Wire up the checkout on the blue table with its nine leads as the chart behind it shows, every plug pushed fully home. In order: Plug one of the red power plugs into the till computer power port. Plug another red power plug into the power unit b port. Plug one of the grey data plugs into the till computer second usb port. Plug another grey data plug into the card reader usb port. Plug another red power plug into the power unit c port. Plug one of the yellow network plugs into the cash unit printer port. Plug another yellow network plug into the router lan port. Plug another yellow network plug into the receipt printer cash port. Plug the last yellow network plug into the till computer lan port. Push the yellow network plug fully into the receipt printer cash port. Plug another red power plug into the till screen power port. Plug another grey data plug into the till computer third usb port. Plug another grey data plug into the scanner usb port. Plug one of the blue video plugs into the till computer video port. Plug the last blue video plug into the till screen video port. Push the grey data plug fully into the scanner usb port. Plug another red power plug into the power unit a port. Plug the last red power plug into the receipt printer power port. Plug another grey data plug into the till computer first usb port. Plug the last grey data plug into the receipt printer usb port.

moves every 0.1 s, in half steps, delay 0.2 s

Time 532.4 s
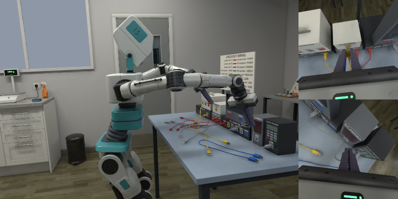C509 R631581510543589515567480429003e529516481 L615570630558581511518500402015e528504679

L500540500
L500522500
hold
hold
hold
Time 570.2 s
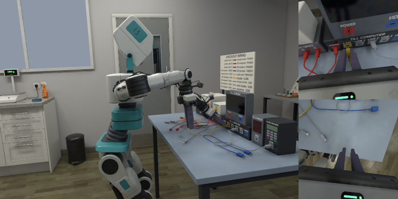C509 R549578503510599502520500402018e489517449 L623602589573567512516500401015e542520638

L537502507
L539502508
hold
L516502503
L508502502
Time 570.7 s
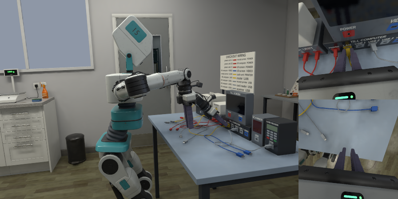C509 R549578503511599502521500402018e489517449 L625602589572569512516500401015e542521637

L506502501
hold
hold
L512500502501502504500
L516500503500502508500
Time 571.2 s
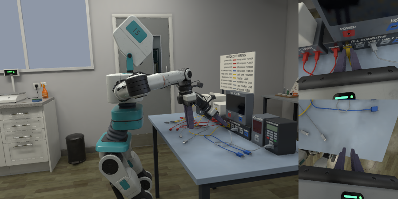C509 R549578503510599502520500402018e489517449 L625602589573568512516500401015e542521638

L516502503501500494500
L516504503502500478500
L522502504503502486500e502516500
L527500505500502502500e503518505
Le501512506
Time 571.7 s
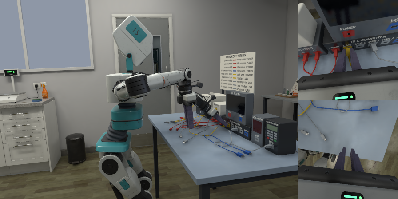C509 R549578503511599502521500402018e489517449 L626602589574566512516500401015e542522637

L524502505
L508502502501500496500
L498502500
L496502499
hold
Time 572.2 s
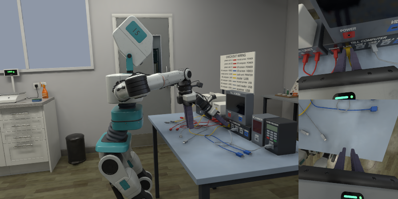C509 R549578503511599502520500402018e489517449 L627601589573568512516500401015e542523639

hold
L496502499500500500510
hold
hold
hold
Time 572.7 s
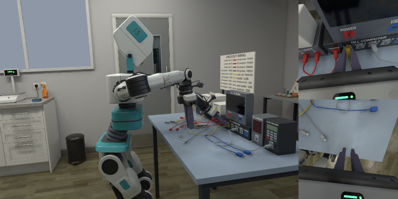C509 R549578503510599502520500402018e489517449 L626602589574566512516500401015e542523639

L500498500
hold
L490488498
L470468496
L453452499502492500500
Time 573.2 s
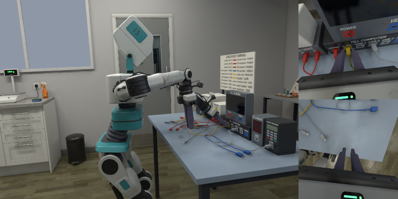C509 R549578503510599502521500402018e489517449 L625601589573567512516500401025e542522639

L444448505500476502500
L434452516500462502496
L419456529500450502500
L409462547500442502500
L410472566500440502500e495478485
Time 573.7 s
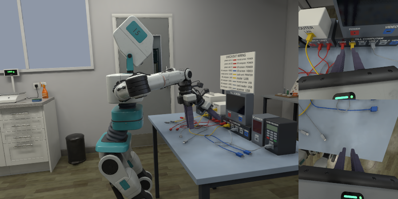C509 R549578503510599502520500402018e489517449 L608588592568567530540500408025e541513638

L418482584502438502500
L432488599502438502500
L446494608500438502500
L454496611499438504500e497486536
L462498613499438504500e494482540
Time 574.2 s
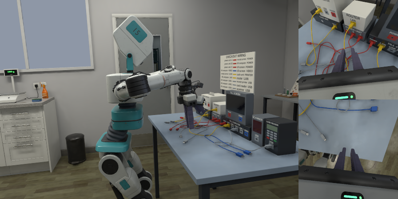C509 R549578503510599502520500402018e489517449 L589582612545568558579499439021e540510639

L466500612500440502500e493484544
L470502612500440500500e493488546
L470502610498440500500e494498552
L471506606498440502500e493508558
L473508605500440502500
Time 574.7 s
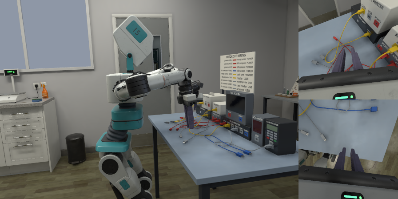C509 R549578503510599502520500402018e489517449 L579582642506570572600500492021e539506651

L479520598500442500500
L483536586500446500500
L488550561500456500500
L494558529500468498500
L496546509500482498500
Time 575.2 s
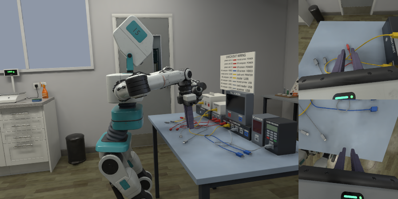C509 R549578503510599502521500402018e489517449 L572590669466571562588501548021e537515667

L498522500500494500500
hold
hold
hold
L485516526e491494523
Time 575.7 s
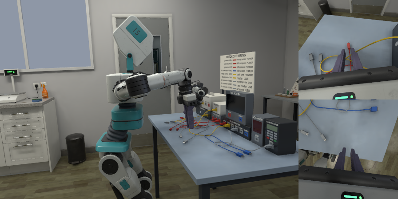C509 R549578503510599502520500402018e489517449 L572596670461571559583500555021e538520666

L470532549500498500500
L470540551
L476542540
L483538525
L489532512500500500479
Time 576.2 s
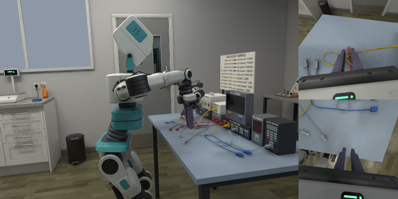C509 R549578503510599502521500402018e489517449 L566604680460571559583500556021e535522674

L493526505
hold
hold
hold
hold
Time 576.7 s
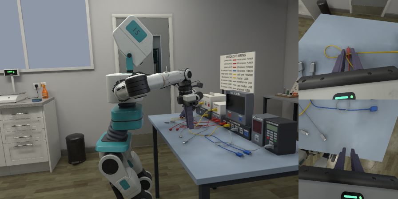C509 R549578503511599503520500402018e489517449 L565606681461570560583499555020e535523675

L491514502
R502500502 L497506506500500502500
hold
hold
hold
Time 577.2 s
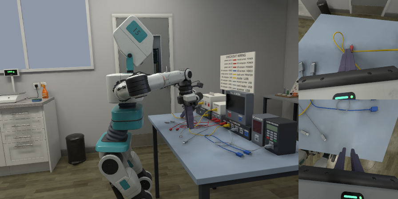C509 R549578503510599502521500402018e489517449 L565606681461570560584500555000e535523675

hold
hold
L498482500
L498458500
L498438502496500497500
L494430501493502495518
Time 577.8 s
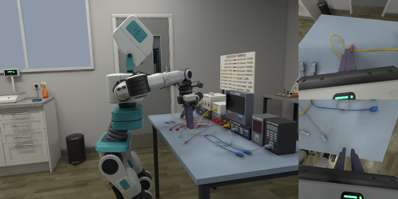C509 R549578503510599502521500402018e489517449 L564604681460570560584501555000e534521676

L482442507483506491500
L467464512474510487500e435456581
R500500500 L456486518471510484500e421470591
L449500519471510484500
L448508516470512486500
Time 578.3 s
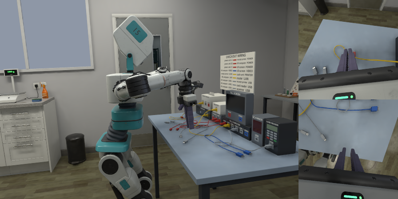C509 R549578503510599502520500402018e489517449 L560590682469579552586500551014e524511689

L448510516470512488500
L448512516468510488500
L450516515468510488500
L462526509471510490500
L477534504475510491500
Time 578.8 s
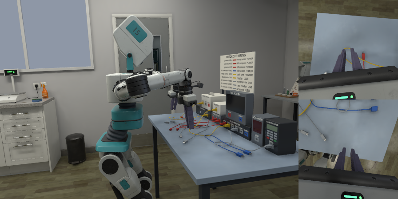C509 R549578503510599503520500402018e489517449 L546592687487595529591500541018e496514712

L487524502487506495500
hold
hold
hold
hold
